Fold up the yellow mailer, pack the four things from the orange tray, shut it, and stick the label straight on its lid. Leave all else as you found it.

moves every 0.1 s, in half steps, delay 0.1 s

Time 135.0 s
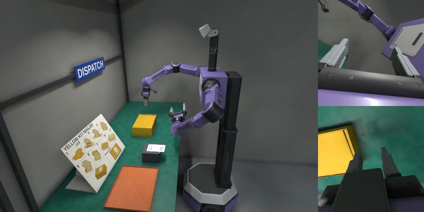C522 R465657650491600501514500599044e537580696 L527632570494458590582447480094e571597473

L422546364522432410500e555448491
L438558355518432417500e542442498
L453562349515434426500e531440501
L470562351512438436500e523440504
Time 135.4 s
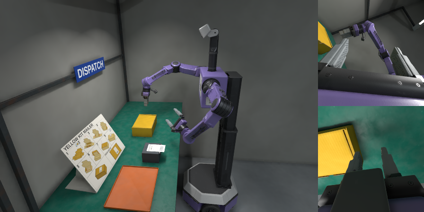C522 R465657650491600501514500599044e537580696 L515638549443464574551414497094e578590471

L484560359512442445500e513444505
L496554370510446453500e508450507
L505546382507452458500e504454509
L511536397505458466500e504458509
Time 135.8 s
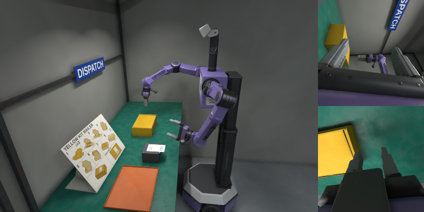C522 R465657650491600501514500599044e537580696 L511650520410490542513401502094e582577473

L513530414503466474500e503464506
L514522432502472480500e499474506
L511516451500480487500e498480504
L507508470500488491500
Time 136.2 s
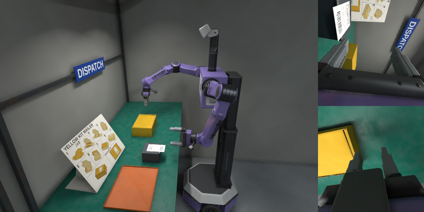C522 R465657650491600501514500599044e537580696 L513655506403503525497400501094e582573474

hold
L500500496
hold
hold
L490524501499500502460
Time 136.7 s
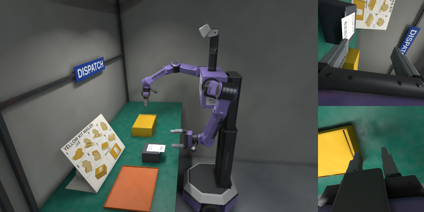C522 R465657650491600501514500599044e537580696 L513656502402507520493400501094e582571474

L482550504499500502460
L475568504500500504460
L476570503501500503472
R500500500 L476570503501498503500
